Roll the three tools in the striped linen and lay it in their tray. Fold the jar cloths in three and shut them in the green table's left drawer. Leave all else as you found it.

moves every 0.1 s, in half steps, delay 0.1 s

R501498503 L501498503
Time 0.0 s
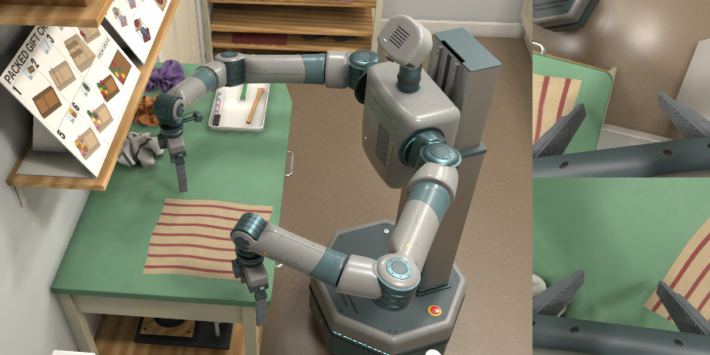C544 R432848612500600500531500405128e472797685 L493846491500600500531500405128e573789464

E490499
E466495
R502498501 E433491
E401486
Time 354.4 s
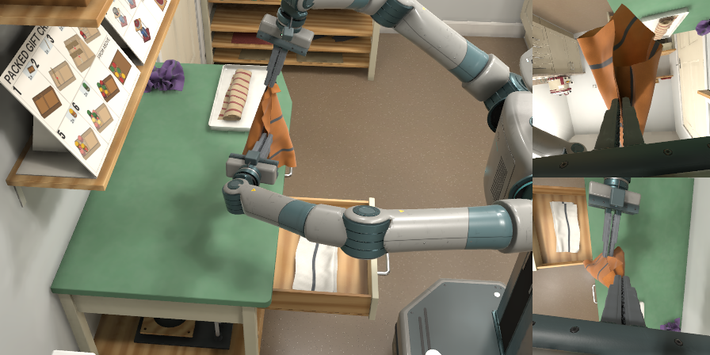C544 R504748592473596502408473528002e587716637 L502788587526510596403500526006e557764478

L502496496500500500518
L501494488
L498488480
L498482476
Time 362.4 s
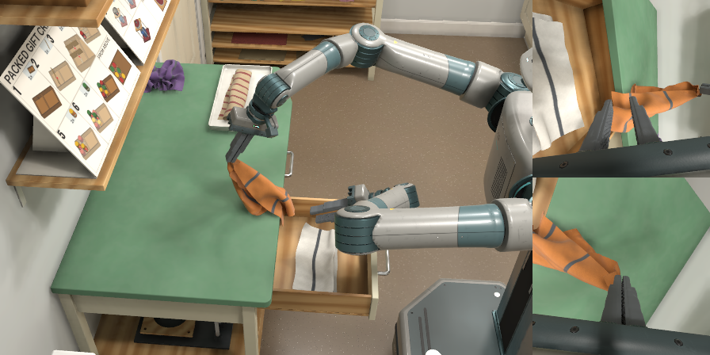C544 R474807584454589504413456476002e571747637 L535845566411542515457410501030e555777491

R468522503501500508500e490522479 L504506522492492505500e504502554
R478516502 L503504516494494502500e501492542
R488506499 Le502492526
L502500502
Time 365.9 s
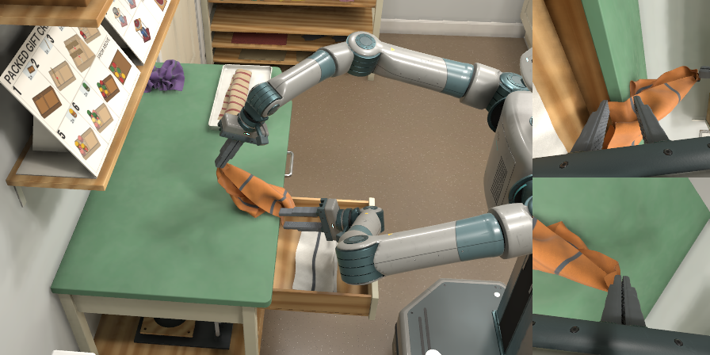C544 R467811584451587504415453476002e569752633 L512855572408526528475404508044e557794483

L502496500
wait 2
L502498500500500500460
L502498500500500500460
L502498500500500500465
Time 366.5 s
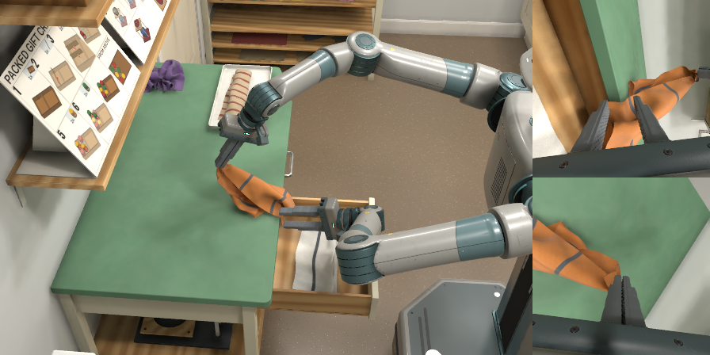C544 R467811584451587504415453476002e569752633 L512855572408526528475404508036e557793483

hold
hold
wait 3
R500502500 L504498500500500502534
R496506500 L506498498
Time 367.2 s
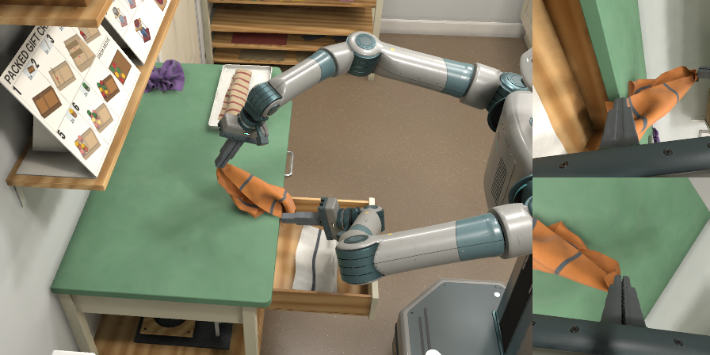C544 R467811584451587504415453476002e569752633 L512855572408527528475404508000e557793483

R492512501 L510498497
R486516501 L512496497
R482522503 L516496497
R480528502500500502500 L518494497
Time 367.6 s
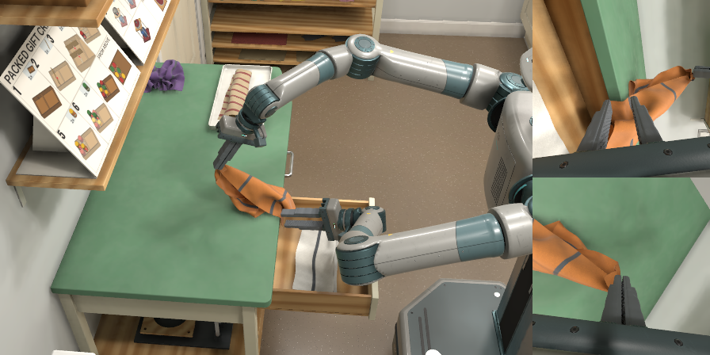C544 R466813584451587504415453476002e569753631 L514855572408526528475403508034e557794483

R478530502 L520494494
R476530502 L520494496
R476530502 L520496496
R476530502 L520496496
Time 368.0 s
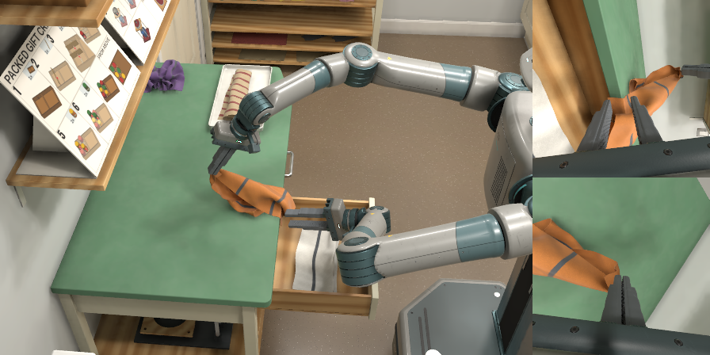C544 R461819585450587504415453476002e567758628 L517854571408526528475403508034e558794482

R480528502 L520496496e500500500
R484522501 L516496497e500500502
R488514501 L512496497e500500502
R492512501 L510498497
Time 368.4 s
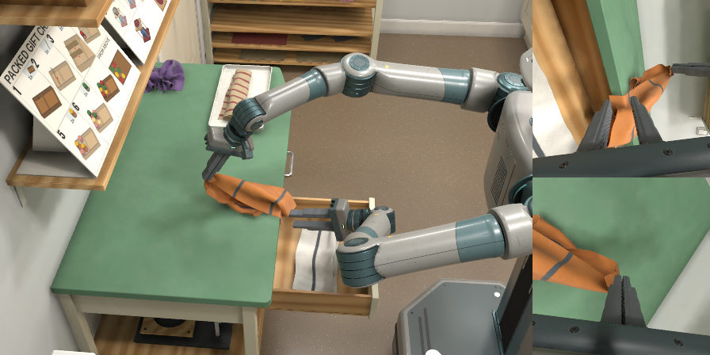C544 R457825585450587504415452476002e566763623 L520854570408526528475403508034e558795482

hold
hold
hold
hold
hold
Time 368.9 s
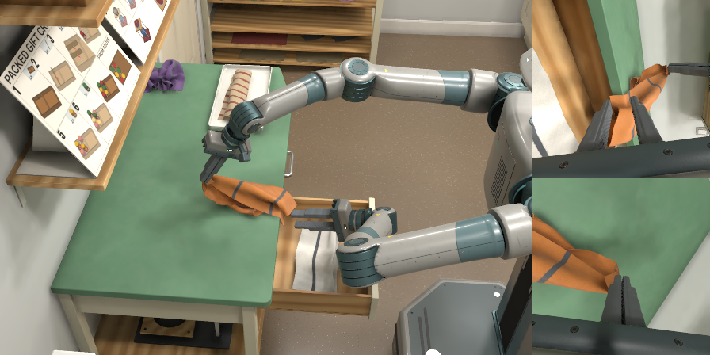C544 R455826585450587504415452476002e566765621 L521854570408526528475403508034e558795482

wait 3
R500498500
R498496500
R494496500
R490496503
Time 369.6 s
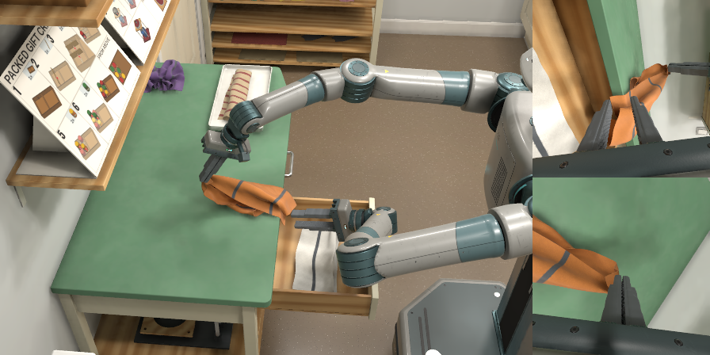C544 R455826585450587504415452476002e566765620 L521854570408526528475403508034e558795482

R488496503
R488496503
R492496501
R496498500
